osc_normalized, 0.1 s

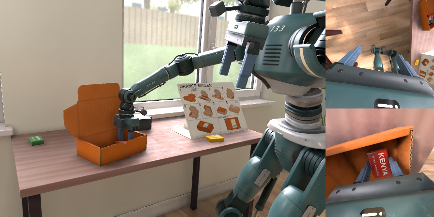R 594 -209 32, 3 2 -100, -67 74 0, 49. L 338 269 369, 14 -17 -98, -1 -99 17, 102. Base. Camera 570 842 410, -12 -97 -20, -99 12 4

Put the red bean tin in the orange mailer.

[-0.001, -0.001, -0.016, 0.000, 0.000, 0.000, 0.28, 0.000, 0.000, 0.000, 0.000, 0.000, 0.000, -0.85, 0.000, 0.000, 0.000]
